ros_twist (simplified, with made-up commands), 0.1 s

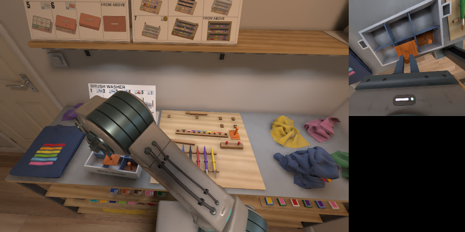R 364 488 159, 0 0 -100, -35 -94 0, 14. Base. Camera 4 154 801, 69 3 -72, 5 -100 0

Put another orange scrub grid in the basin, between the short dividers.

twist: {linear: {x: 0.000, y: -0.004, z: -0.064}, angular: {x: 0.00, y: 0.00, z: 0.00}}
gripper: {position: 0.000}
cmd_vel: {linear: {x: 0.000, y: 0.000}, angular: {z: 0.00}}
